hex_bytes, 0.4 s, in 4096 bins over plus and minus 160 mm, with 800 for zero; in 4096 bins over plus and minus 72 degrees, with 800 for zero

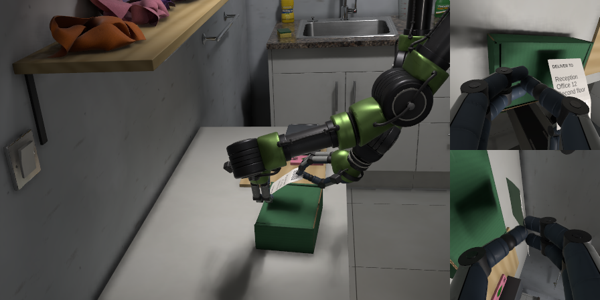R 159 647 1287, -84 31 45, -32 -95 6, 0, tips 0 -6 144, 12 7 146, -12 7 146. L 53 665 1219, 13 91 41, 22 -42 88, 0, tips 0 4 144, 12 -5 146, -12 -5 146. Base. Camera 822, -3 40 91, 100 8 0

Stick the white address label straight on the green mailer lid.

7D6806803800801805FFF8008008008008008008008008007FB82A805806801800FFF8008008008008008008008008007F17D4801
